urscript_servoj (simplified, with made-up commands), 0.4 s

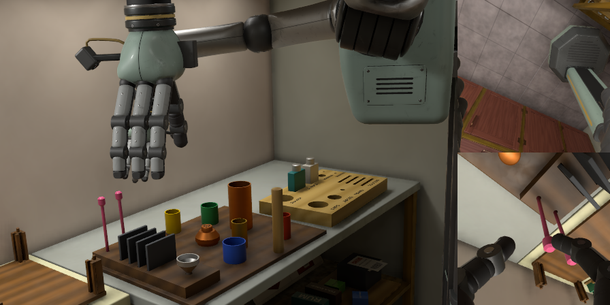R joints 80 35 -85 74 -72 -5 17, 659 -194 206, 17 19 -97, -35 93 12, 34, tips 0 -27 145, 23 102 129, 0 25 147, -23 102 130. L joints 15 127 -8 129 -72 33 -144, 334 450 432, 0 0 -100, 0 -100 0, 126, tips 0 76 145, 23 -74 147, 0 -74 147, -23 -74 147. Torso joints 923. Base. Camera 70 1122 599, 25 -94 -24, -97 -24 -5
right: servoj([1.3984, 0.6082, -1.4892, 1.2849, -1.2623, -0.0853, 0.2913])
right: rq_move(186)
right: set_thumb([0.000, -0.027, 0.145])
right: set_index([0.023, 0.102, 0.129])
right: set_middle([0.000, 0.025, 0.147])
right: set_ring([-0.023, 0.102, 0.130])
left: servoj([0.2619, 2.2201, -0.1444, 2.2502, -1.2622, 0.5772, -2.5055])
left: rq_move(0)
left: set_thumb([0.000, 0.076, 0.145])
left: set_index([0.023, -0.074, 0.147])
left: set_middle([0.000, -0.074, 0.147])
left: set_ring([-0.023, -0.074, 0.147])
set_torso([0.923])
set_base([0.000, 0.000, 0.0000])

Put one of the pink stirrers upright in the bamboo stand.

right: servoj([1.4120, 0.4635, -1.5213, 1.0934, -1.2275, -0.0413, 0.1469])
right: set_thumb([0.000, -0.027, 0.144])
right: set_ring([-0.023, 0.102, 0.129])
left: servoj([0.2662, 2.2205, -0.1449, 2.2536, -1.2630, 0.5786, -2.5036])
set_base([0.000, 0.000, 0.0003])
